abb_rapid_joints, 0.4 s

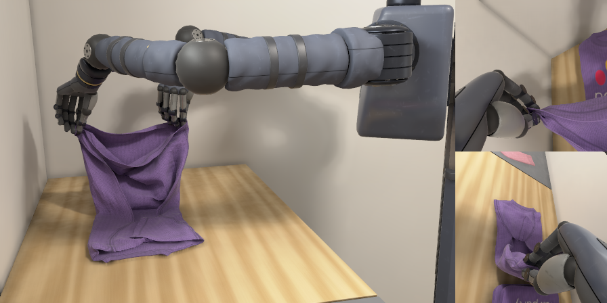R joints 85 9 -77 72 103 -68 -43, 543 106 1001, 6 4 -100, -17 98 3, 0, tips 14 40 123, 21 48 125, 4 48 125, -13 47 122, -28 49 109. L joints 88 40 -84 67 83 -48 -8, 740 243 1002, 21 7 -98, -82 55 -14, 0, tips 15 -45 124, 20 -59 126, 3 -46 125, -12 -47 122, -28 -49 109. Torso joints 669. Base. Camera -29 1234 1226, 36 -90 -23, -93 -37 -2
T_ROB_R: MoveAbsJ [84.7,9.3,-76.7,71.6,103.3,-68.3,-42.6], vmax, fine, tool0;
T_ROB_R: g_MoveTo 0.0;
T_ROB_R: Set_thumb [14.0,40.4,123.2];
T_ROB_R: Set_index [21.0,48.5,125.1];
T_ROB_R: Set_middle [3.7,47.9,124.5];
T_ROB_R: Set_ring [-12.9,46.8,121.7];
T_ROB_R: Set_little [-27.8,49.2,109.3];
T_ROB_L: MoveAbsJ [87.9,39.9,-84.0,67.0,82.5,-47.7,-8.0], vmax, fine, tool0;
T_ROB_L: g_MoveTo 0.0;
T_ROB_L: Set_thumb [14.6,-44.6,123.7];
T_ROB_L: Set_index [20.0,-58.6,125.8];
T_ROB_L: Set_middle [2.8,-46.1,125.1];
T_ROB_L: Set_ring [-12.4,-47.3,122.0];
T_ROB_L: Set_little [-27.7,-49.3,109.1];
Set_torso [669.1];
Set_base [0.0,0.0,0.0];

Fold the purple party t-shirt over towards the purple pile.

T_ROB_R: MoveAbsJ [84.4,13.1,-77.3,69.3,105.6,-68.7,-47.2], vmax, fine, tool0;
T_ROB_R: g_MoveTo 0.4;
T_ROB_R: Set_thumb [18.7,68.9,108.3];
T_ROB_R: Set_index [19.0,30.7,116.1];
T_ROB_R: Set_middle [4.4,41.3,120.2];
T_ROB_R: Set_ring [-12.9,46.7,121.7];
T_ROB_R: Set_little [-27.6,49.8,109.3];
T_ROB_L: MoveAbsJ [87.9,33.4,-86.2,61.7,79.5,-43.2,-2.8], vmax, fine, tool0;
T_ROB_L: Set_thumb [19.5,-74.8,107.6];
T_ROB_L: Set_index [20.0,-39.5,118.4];
T_ROB_L: Set_middle [5.1,-38.2,120.7];
T_ROB_L: Set_little [-27.5,-49.5,109.1];
